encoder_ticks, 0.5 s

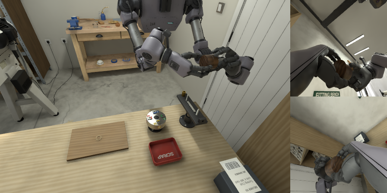R joints 29 -13 114 41 -83 70, 589 -17 345, 3 100 -4, 95 -4 -31, 50, tips 15 15 124, 23 79 125, 5 79 125, -12 42 57, -28 39 51. L joints 36 3 76 125 -71 -61, 591 17 346, 0 -100 0, -20 0 -98, 64, tips 15 -6 124, 24 -85 125, 5 -85 126, -12 -42 58, -28 -39 53. Torso joints 657. Base. Camera 1016 -390 600, -73 22 -65, 28 96 2
2377,1905,3340,2512,1105,2850,50,15,15,124,23,79,125,5,79,125,-12,42,57,-28,39,51,2458,2079,2916,3467,1244,1352,64,15,-6,124,24,-85,125,5,-85,126,-12,-42,58,-28,-39,53,657,0,0,2048

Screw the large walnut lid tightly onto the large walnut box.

2357,1942,3319,2628,1217,2724,35,17,46,116,22,62,122,5,62,121,-11,41,57,-27,39,51,2416,2074,3003,3394,1331,1517,63,15,-7,124,24,-85,125,5,-86,126,-12,-41,66,-27,-38,59,658,0,0,2048
